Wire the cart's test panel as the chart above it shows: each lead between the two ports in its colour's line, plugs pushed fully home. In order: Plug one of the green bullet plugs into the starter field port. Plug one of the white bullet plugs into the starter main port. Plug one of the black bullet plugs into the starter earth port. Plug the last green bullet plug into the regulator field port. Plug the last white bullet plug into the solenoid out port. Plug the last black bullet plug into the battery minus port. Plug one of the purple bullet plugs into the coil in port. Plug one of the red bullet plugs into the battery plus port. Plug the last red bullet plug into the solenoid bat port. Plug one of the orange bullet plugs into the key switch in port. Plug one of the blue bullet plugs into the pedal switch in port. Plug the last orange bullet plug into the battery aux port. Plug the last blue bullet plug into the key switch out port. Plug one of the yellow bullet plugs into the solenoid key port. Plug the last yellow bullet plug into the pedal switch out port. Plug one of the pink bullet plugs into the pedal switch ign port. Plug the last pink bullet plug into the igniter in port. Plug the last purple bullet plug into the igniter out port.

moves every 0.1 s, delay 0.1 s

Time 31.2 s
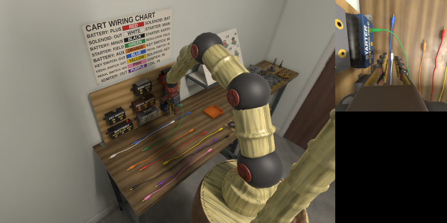C541 R505712493509598519564509424020e531570411

hold
hold
hold
R500503498500500500503
R498509498
R496519497
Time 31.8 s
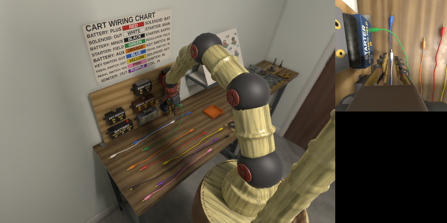C541 R505713492510598519564509423020e530571411

R495527497
R495533497
R494533498
R496526499
R498518499
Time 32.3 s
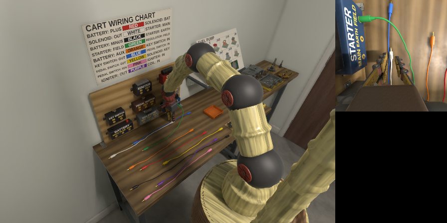C541 R502731492510598519564508423023e526583416

R500510499
R500506498
R500502499
hold
hold
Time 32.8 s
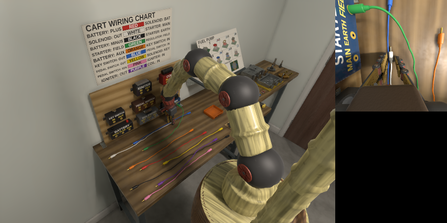C541 R502735492510598519564509423023e525586417

R500500499500501501477
hold
hold
hold
hold
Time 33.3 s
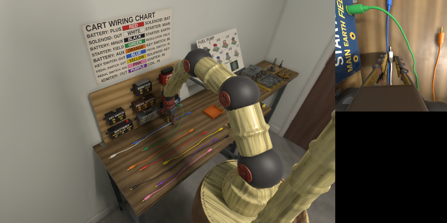C541 R502735492510598519563509423016e525587417

hold
hold
hold
hold
hold
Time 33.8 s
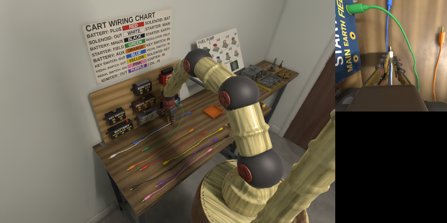C541 R502735492509598519563509423011e526586417

hold
hold
R501493498
R501486497500499499500
R501474497500495499500
R502467496499491499500
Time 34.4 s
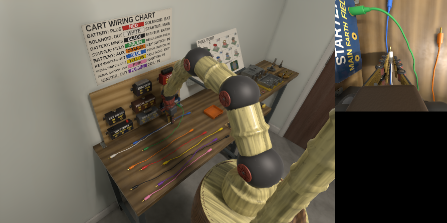C541 R502732492510598519564509424011e526582415

R503466498499483500500
R504470498499476499500
R504473499499473498500
R504474499499473498500
R505475498499472498500
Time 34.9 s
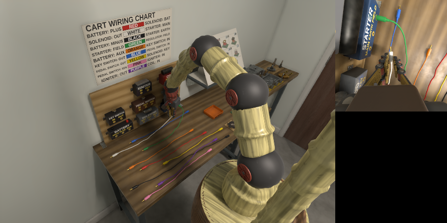C541 R504716491503598521588507454011e532569411

R508474498499472498500
R511476497499472498500
R512479498500472498500
R509489499500472498500
R505499502500472498500
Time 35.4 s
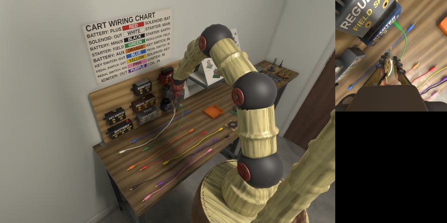C541 R509704491495598520599503510011e538561408

R499512503500472498500
R496518505500472498500
R495520505501474499500
R495517504501477499500
R496512503501483499500
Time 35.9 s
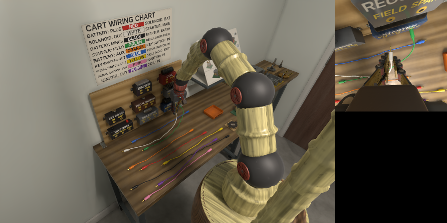C541 R507713494489598516585501552011e538569414

R495507504501489500500
R494504506501494500500
R494502506
hold
R499498500
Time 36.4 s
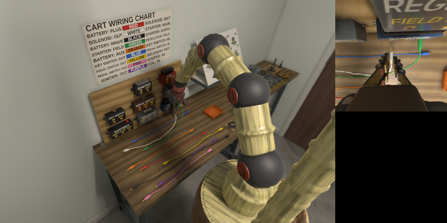C541 R504717497488598515577500564011e537573417

hold
hold
R500498500
R498499501
R497499502
